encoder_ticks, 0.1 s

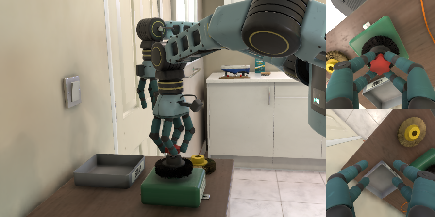R joints 123 55 -114 91 -72 93 95, 501 -305 189, 0 0 -100, -47 88 0, 44, tips 19 -30 131, 19 30 131, -19 30 131, -19 -30 131. L joints 116 -5 -116 71 -55 75 104, 472 -74 126, 0 0 -100, 77 64 0, 15, tips 19 14 130, 19 -17 130, -19 -15 130, -19 13 130. Torso joints 763. Base. Camera 546 754 394, -6 -98 -20, -100 7 -4
3442,2675,753,3089,1228,3103,3130,44,19,-30,131,19,30,131,-19,30,131,-19,-30,131,3372,1992,729,2851,1423,2902,3233,15,19,14,130,19,-17,130,-19,-15,130,-19,13,130,763,0,0,2048

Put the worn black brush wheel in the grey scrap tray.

3442,2676,752,3090,1227,3102,3130,44,19,-30,131,19,31,132,-19,31,132,-19,-31,132,3415,1974,679,2853,1487,2876,3636,0,19,4,126,19,-1,124,-19,-1,124,-19,-3,123,763,0,0,2048
